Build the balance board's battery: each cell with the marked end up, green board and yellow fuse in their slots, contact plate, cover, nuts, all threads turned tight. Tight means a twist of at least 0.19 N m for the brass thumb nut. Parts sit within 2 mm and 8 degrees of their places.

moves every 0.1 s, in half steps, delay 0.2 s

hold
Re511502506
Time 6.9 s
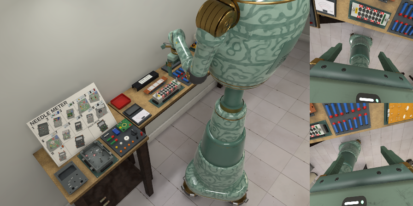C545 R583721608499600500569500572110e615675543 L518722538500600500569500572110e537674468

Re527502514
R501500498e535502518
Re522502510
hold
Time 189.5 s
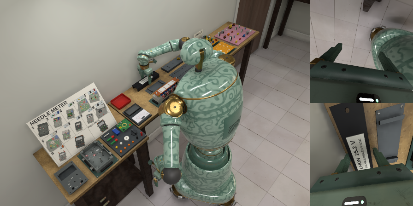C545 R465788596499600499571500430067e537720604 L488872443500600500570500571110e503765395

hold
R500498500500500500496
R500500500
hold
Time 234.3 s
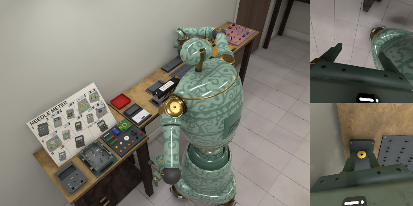C545 R535786663500600500587500450036e596720626 L488872443500600500570500571110e503765395

hold
hold
hold
R501480498
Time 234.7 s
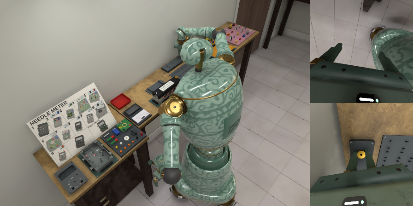C545 R535786664500600500587500450023e596720626 L488872443500600500570500571110e503765395

R501446498
R503416497
R503402497
R495404481500492500500
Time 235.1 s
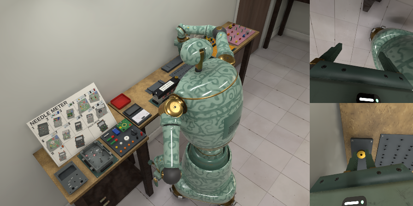C545 R535779663500600500587500451022e596717625 L488872443500600500570500571110e503765395

R481414454498476499500
R468436425498460499500
R455470402498448499500
R448492389497440500500
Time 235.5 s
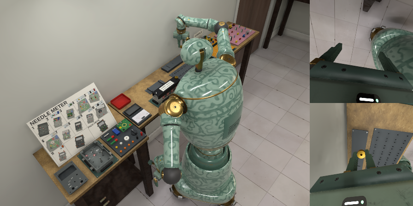C545 R533759656500600500592500462022e597708624 L488872443500600500570500571110e503765395

R446498382497436500500e480482499
R446500379499436502500
R444500378499436502500
R444502381497436500500
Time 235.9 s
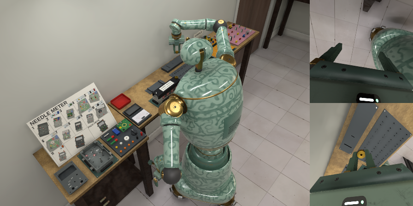C545 R523757632500600501600500506022e595704623 L488872443500600500570500571110e503765395

R444500381497436500500
R444500381497436500500
R444500378497436500500
R444500378497436500500
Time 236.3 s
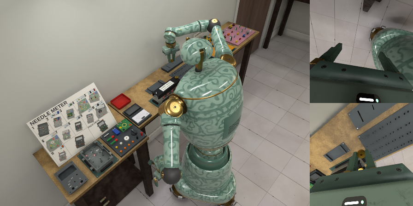C545 R511756606500600501586499551022e584701622 L488872443500600500570500571110e503765395

R443500380497436500500
R443500380497436500500
R444500378499436502500
R444500378499436502500
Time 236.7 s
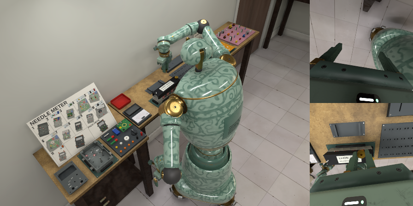C545 R500756580501600501552499585022e565698617 L488872443500600500570500571110e503765395

R444500378497436500500
R450508393497444500500
R461522417497456500500
R477524448499472502500
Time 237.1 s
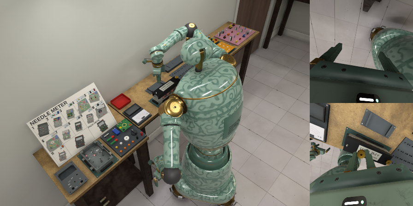C545 R488757551501600501503499600022e540696600 L488872443500600500570500571110e503765395

R490514477497488503500
hold
hold
hold
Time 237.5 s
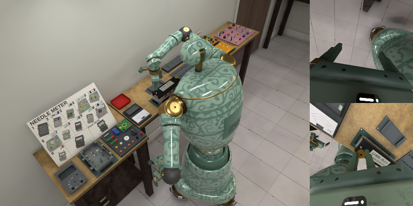C545 R485760545500600500490500600022e535697596 L488872443500600500570500571110e503765395

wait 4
R501518498
R500534497501500498500
R498534499
R500526500
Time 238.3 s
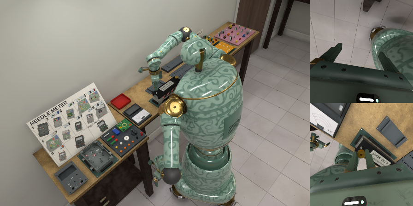C545 R485763544500600500490500600022e534700596 L488872443500600500570500571110e503765395

R503518500
R503514500
R500510500
R501508498500508500500
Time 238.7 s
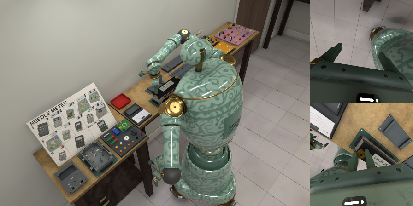C545 R485768544500600500490500600022e533702596 L488872443500600500570500571110e503765395

R501506498500550500500
R501502498500594503500
R501500498500614503500e498522506
R500500497502618501500
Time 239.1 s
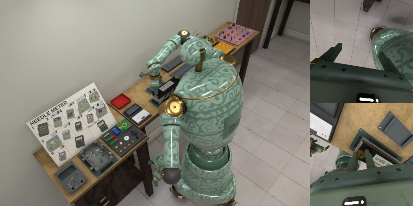C545 R485770544500600500516500599022e533704597 L488872443500600500570500571110e503765395

R500500497502620501500
R501500496502618501500
R501500496502618501500
R501500496502618501500e496526502
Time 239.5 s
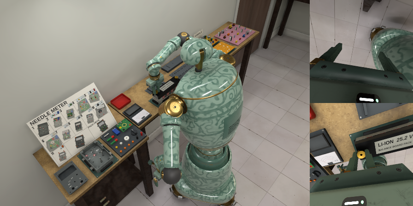C545 R485770544500600500581500559022e533708598 L488872443500600500570500571110e503765395

R500500497502616501500
R500500497500618503500
R501500496500620503500
R500500497500618503500e497534503
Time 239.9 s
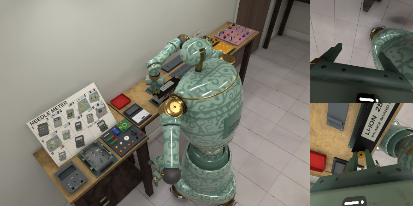C545 R485770544501600500597499475022e532712598 L488872443500600500570500571110e503765395

R500500497502618501500
R498500496502616501500
R498500496502618501500
R498500496502618504500
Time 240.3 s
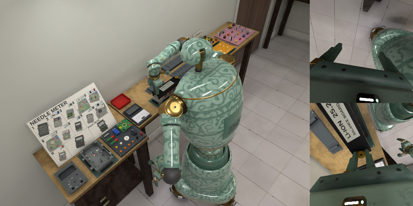C545 R485770545501600500540500409022e532718599 L488872443500600500570500571110e503765395

R500500497502618504500e497536497
R501500496502616501500
R499500494502618501500
R499500494502618501500
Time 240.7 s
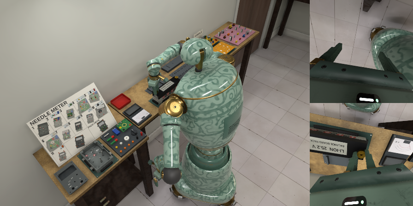C545 R485770545500600500444500417022e531727599 L488872443500600500570500571110e503765395

R499500494502618501500e499520494
R501500496500618503500e500510497
R501500496500618503500e498504499
R499500494500618500500e498502499
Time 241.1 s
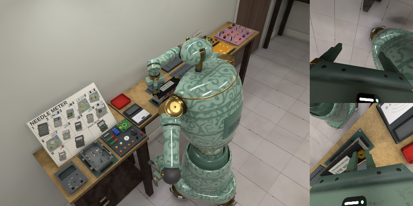C545 R485770545500600500400500491022e531731598 L488871444500600500570500571110e503765395

R499500494500618500500
R499500494502608501500
R499500494500568503500
R499500494499524502500
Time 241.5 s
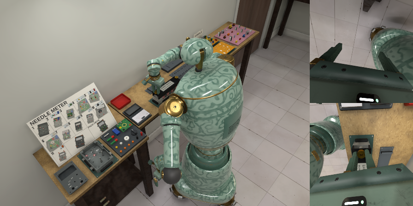C545 R485770545501600500423500564022e531732598 L488872443500600500570500571110e503765395

hold
hold
R499498494500448500510
R498498496498400499509
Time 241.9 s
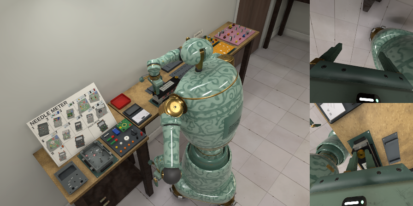C545 R485770545501600500447500585022e531734597 L488872443500600500570500571110e503765395

R498498496498382499500
R500498500497380500500
R502498501498382499500
R502498501498382499500
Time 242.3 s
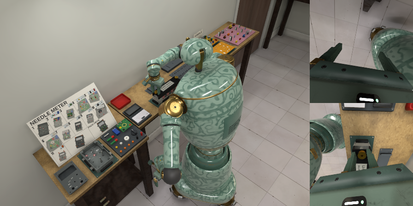C545 R485770544501600501408500540031e531729598 L488872443500600500570500571110e503765395

R500500500498382499500
R500500500498382499500
R498498499498384499500
R500498500498382499500e501476498
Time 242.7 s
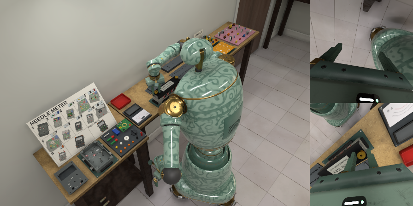C545 R485770544500600500417500444031e532719599 L488872443500600500570500571110e503765395

R500498500498382499500
R500500500498382499500
R501500498500382500500
R501498498498382499500
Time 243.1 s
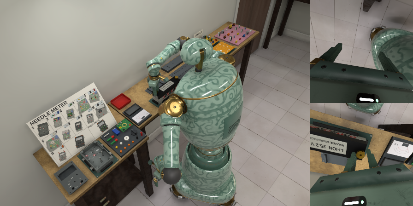C545 R484770544500600500481500402031e532715598 L488872443500600500570500571110e503765395

R501498498498384499500
R502498501498382499500e501488498
R503498500498382499500
R502500501498384499500
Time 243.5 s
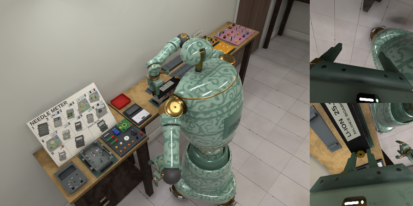C545 R485770544500600500564500424031e532709598 L488872443500600500570500571110e503765395

R502500501498384499500
R500498500498382499500
R502498501500382497500
R502498501500382497500
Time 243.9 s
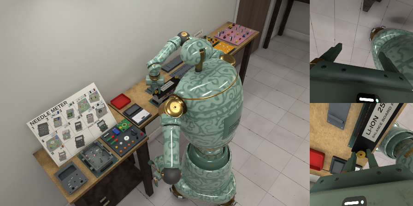C545 R485770544500600500599500513031e533705597 L488872443500600500570500571110e503765395

R503500500498382499500
R500500500498384499500
R502498501498384499500
R500498500498390499500
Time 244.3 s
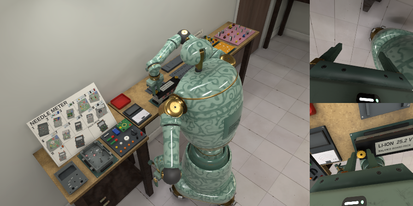C545 R485770544500600500561500579031e533702596 L488872443500600500570500571110e503765395

R500498500500430500500
R500500500500476500500
hold
hold
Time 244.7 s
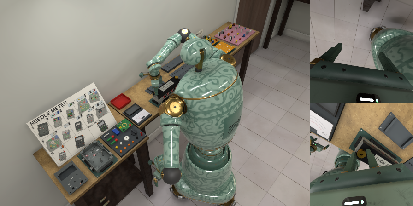C545 R485770544500600500492500600031e533699595 L488872443500600500570500571110e503765395

R500498500502550501469e499512504
R501498498502600501500
R501500498502616501500
R501500498502618501500
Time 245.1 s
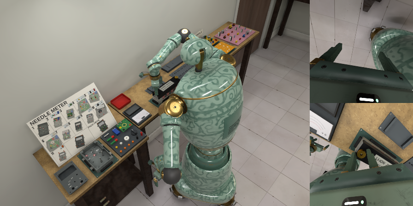C545 R485770544500600500505500600030e533700596 L488872443500600500570500571110e503765395

R501500498500618503500
R500500497500618503500
R500500497502618501500
R500500497502620501500
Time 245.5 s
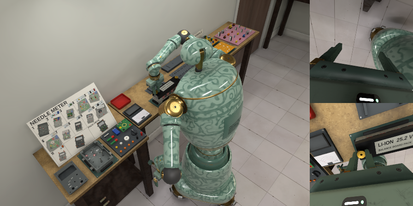C545 R485770544500600500581500559022e533703596 L488872443500600500570500571110e503765395

R500500497502618501500
R500500497500616503500
R500500497502618504500
R500500497503618503500e496528505
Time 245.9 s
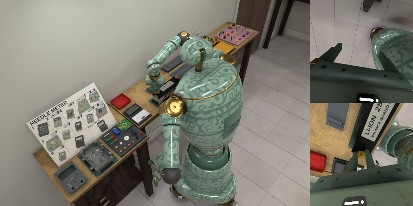C545 R485770544501600500597499475022e533706597 L488872443500600500570500571110e503765395

R500500497502618501500
R500500497500618503500
R500500497502618504500
R500500497503618503500
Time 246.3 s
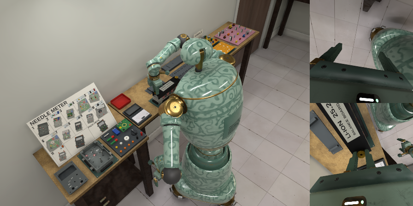C545 R485770545501600500540500408022e532711598 L488872443500600500570500571110e503765395

R500500497502618501500
R500500497502618501500
R500500497502616501500
R501500496502616501500
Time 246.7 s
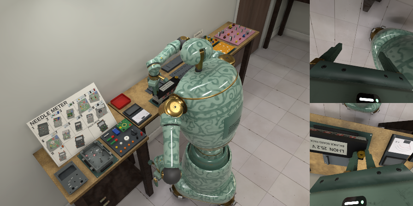C545 R485770545500600500453500411022e532716599 L488872443500600500570500571110e503765395

R501500496502618501500e495536496
R501500496502620501500
R501500496502618501500
R501500496502616501500
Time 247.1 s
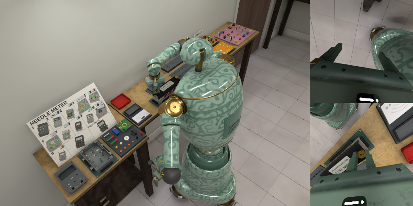C545 R485770545500600500400500491022e531725599 L488872443500600500570500571110e503765395

R501500493500616503500
R501500493500610503500
R501500493500568503500
R499500494499522502500
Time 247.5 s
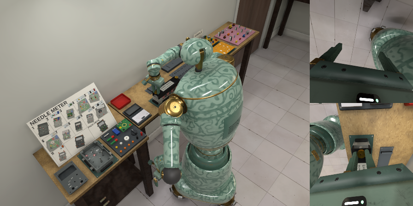C545 R485770545501600500423500564022e531729598 L488872443500600500570500571110e503765395

hold
hold
R499500494498450499510
R499500494498400499509e502480504
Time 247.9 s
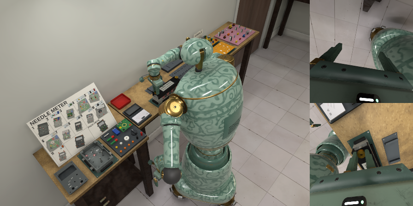C545 R485770545500600500446500584022e531732598 L488872443500600500570500571110e503765395

R498498499497380500500
R500498503498382499500
R500498503498382499500
R500498500498382499500
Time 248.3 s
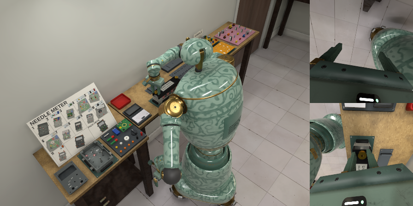C545 R485771544500600500408500540031e531728598 L488872443500600500570500571110e503765395

R500500500498384499500
R501500498498382499500e502476501
R500498500498382499500
R500498500498384499500
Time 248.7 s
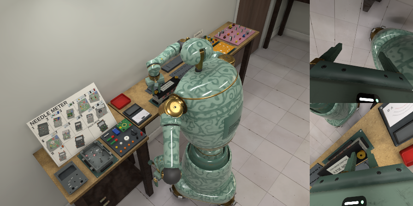C545 R485771545501600500417501444031e532719599 L488872443500600500570500571110e503765395

R501498498498384499500
R501500498498384499500
R500500500498382499500
R500498500498382499500e501480496
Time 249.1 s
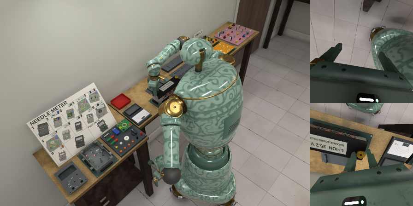C545 R485770544501600500481500402031e532714598 L488872443500600500570500571110e503765395

R501498498498382499500
R501500498498382499500
R503498500498382499500
R503498500498382499500
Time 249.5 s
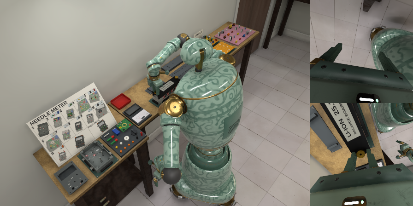C545 R485771544500600500564500423031e532709597 L488872443500600500570500571110e503765395

R502498501498382499500e503490500
R502500501498382499500
R502500501498382499500
R500498500498384499500
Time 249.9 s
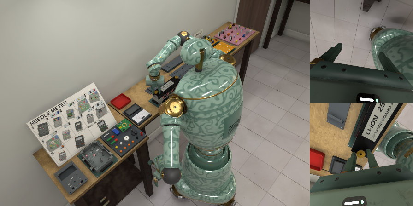C545 R485770544500600500600500502031e533705597 L488872443500600500570500571110e503765395

R500498500500382497500
R502500501500382497500
R502500501498384499500
R502498501498390499500
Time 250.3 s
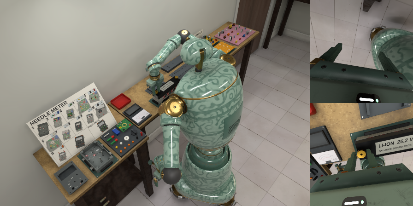C545 R485770544500600500552500586031e533701596 L488872443500600500570500571110e503765395

R500498500500432500500
R500498500500476500500
hold
hold
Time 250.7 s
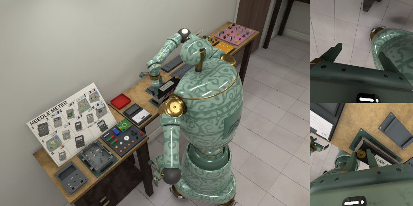C545 R485770544500600500491500600031e533699595 L488872443500600500570500571110e503765395

R501500498502550501469
R501500498502600501500
R501500498502616501500e498518506
R500500497500618503500
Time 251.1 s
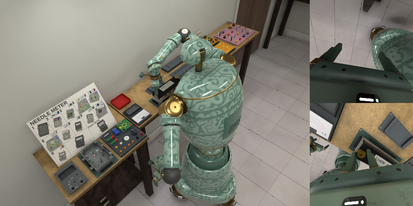C545 R485770544500600500505500600030e533700595 L488872443500600500570500571110e503765395

R500500497500620503500
R500500497502618501500
R500500497502618501500
R500500497502618501500
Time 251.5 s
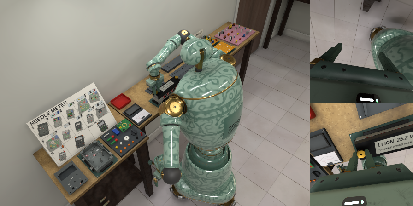C545 R485770544500600500581500559022e533703596 L488872443500600500570500571110e503765395

R501500498500616503500
R501500498500618503500
R501500498502618501500e498526506
R500500497502618501500
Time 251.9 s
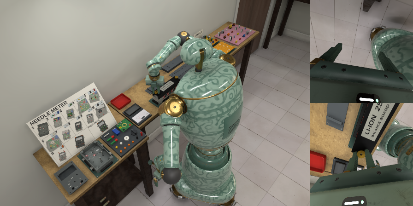C545 R485771544501600500597499474022e533706597 L488872443500600500570500571110e503765395

R500500497502616501500
R501500498503616503500
R501500498503618503500
R501500498502618501500
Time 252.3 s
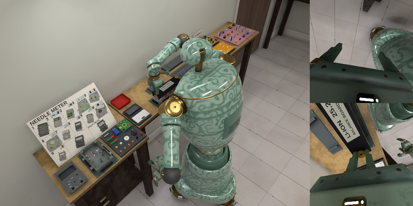C545 R484771544501600499540499408022e532711598 L488872443500600500570500571110e503765395

R500500497502616501500
R500500497502618501500
R501500496503620503500e496532499
R501500496503618503500
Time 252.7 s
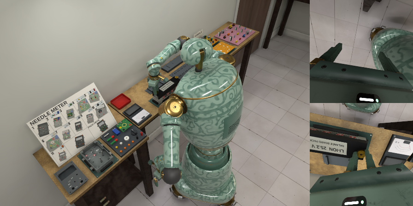C545 R485771545500600499454500411022e532716599 L488872443500600500570500571110e503765395

R501500496502618501500
R501500496500616500500
R499500494500618500500
R499500494502618501500
